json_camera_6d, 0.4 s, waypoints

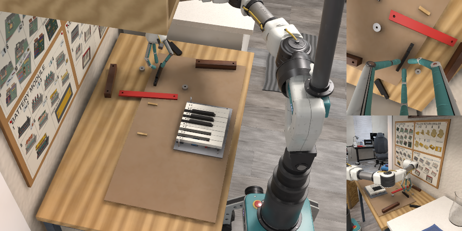R -66 -218 2050, 2 65 76, -97 -18 18, 25, tips 0 -19 199, 17 9 199, -17 9 199. Base. Camera 1513, -1 -64 -77
{"arm": {"position": [-0.066, -0.218, 2.050], "rotation": [-0.254, 0.741, -0.622, -0.967, -0.184, 0.176], "gripper": 0.025, "thumb": [0.000, -0.019, 0.199], "index": [0.017, 0.009, 0.199], "middle": [-0.017, 0.009, 0.199]}, "base": [0.000, 0.000, 0.000]}

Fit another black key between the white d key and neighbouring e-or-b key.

{"arm": {"position": [-0.067, -0.191, 2.082], "rotation": [-0.244, 0.744, -0.623, -0.970, -0.180, 0.165], "gripper": 0.025, "thumb": [0.000, -0.019, 0.199], "index": [0.017, 0.009, 0.199], "middle": [-0.016, 0.009, 0.199]}, "base": [0.000, 0.000, 0.000]}
